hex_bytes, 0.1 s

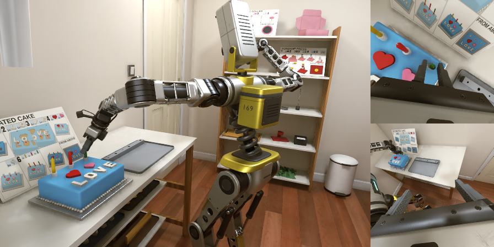R 285 41 1496, -77 62 -15, -15 5 99, 110. L -405 390 982, -50 87 1, 2 0 100, 27. Base. Camera 527, 1 26 97, 100 -4 0

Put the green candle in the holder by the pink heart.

80080080080080080000082A8007B880080080064C800800800
